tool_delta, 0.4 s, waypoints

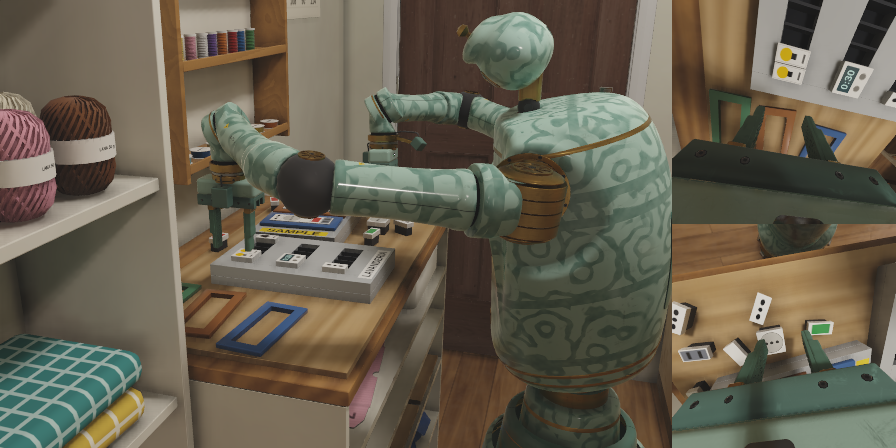R 106 441 1517, 1 99 -13, -25 -13 -96, 48. L -189 425 1202, 0 100 -1, 95 0 -30, 53. Base. Camera 532, 0 31 95, 100 0 0

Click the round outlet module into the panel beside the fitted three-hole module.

R489484491514496509500 L500500500 B500500500
